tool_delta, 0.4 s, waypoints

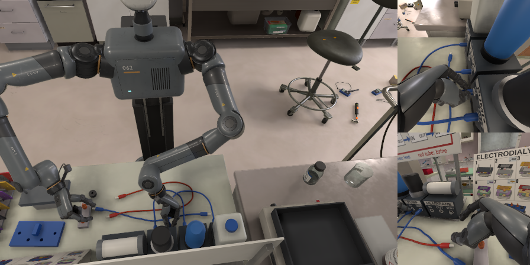R -363 984 377, 68 74 4, 6 0 -100, 19, tips 26 20 124, 26 72 125, 6 40 65, -13 38 59. L -63 1022 352, -16 77 -62, -85 -43 -32, 0, tips 24 -45 122, 25 -67 127, 6 -40 65, -13 -38 59. Base. Camera 1937, 5 78 62, 100 -6 0

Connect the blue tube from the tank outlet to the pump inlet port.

R500500500500500500499t500500500i500500500m500500500r500500500 L500500499500500500516t506522501i501492499m500500500r500500501 B500500500
